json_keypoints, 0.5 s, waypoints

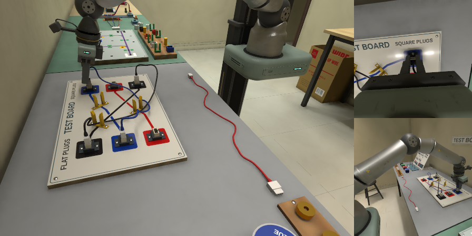R 101 -725 855, 0 -24 -97, -100 1 0, 14. Camera 823 -648 1172, -78 27 -57, 30 95 4
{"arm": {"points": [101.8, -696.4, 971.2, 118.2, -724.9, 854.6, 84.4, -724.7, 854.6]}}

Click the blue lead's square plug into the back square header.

{"arm": {"points": [101.7, -695.8, 961.8, 114.8, -723.0, 844.8, 87.4, -722.8, 844.9]}}
